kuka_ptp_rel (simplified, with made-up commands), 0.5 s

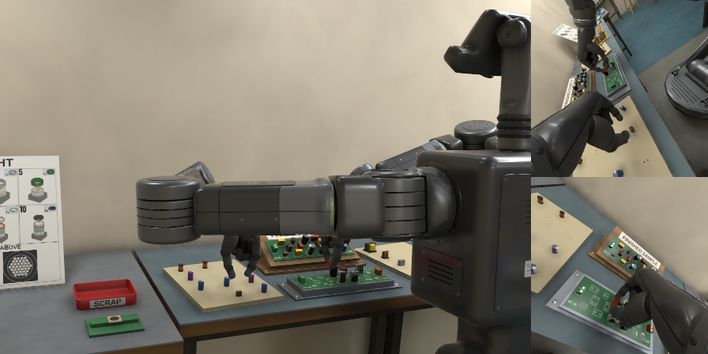R joints 104 5 -106 103 59 -80 106, 450 79 870, -2 1 -100, 100 -1 -2, 5, tips 16 32 124, 16 59 126, 7 45 63, -10 43 56, -22 42 51. L joints 84 72 -84 98 119 -68 -65, 432 308 867, -1 0 -100, -11 99 0, 11, tips 15 -28 124, 15 -65 125, 6 -44 75, -10 -40 66, -22 -39 60. Torso joints 233. Camera -658 727 1301, 90 -38 -19, -38 -92 6

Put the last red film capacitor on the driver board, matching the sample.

R: PTP_REL {A1 -2.14, A2 -0.39, A3 -2.17, A4 0.01, A5 -3.55, A6 1.53, A7 -0.40}
R: GRIP(0.0)
L: PTP_REL {A1 -3.77, A2 -0.68, A3 -0.75, A4 -1.04, A5 -0.76, A6 3.38, A7 -2.64}
L: GRIP(11.1)
